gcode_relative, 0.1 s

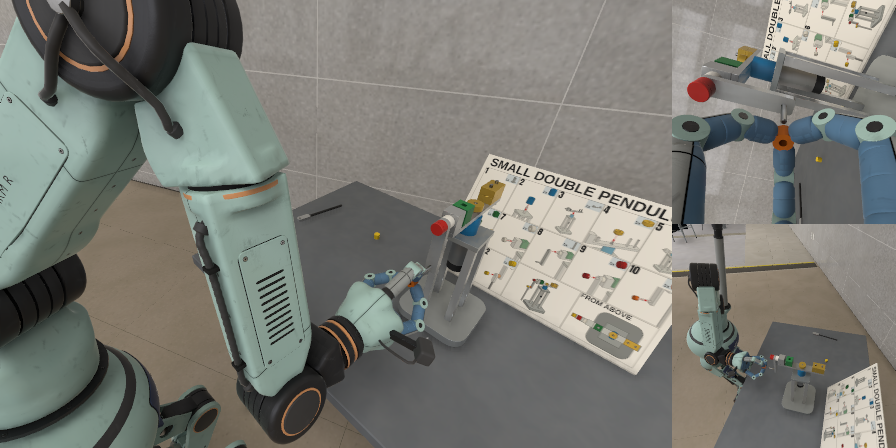R 386 -315 196, 100 -4 1, 2 25 -97, 11, tips 0 -14 132, 12 6 131, -11 6 131. Base. Camera 38 -462 529, 61 56 -56, 69 -72 4

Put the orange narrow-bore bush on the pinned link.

G91 G1 X2.1 Y-0.2 Z0.0 A0.2 B0.2 C-0.3 S0.0
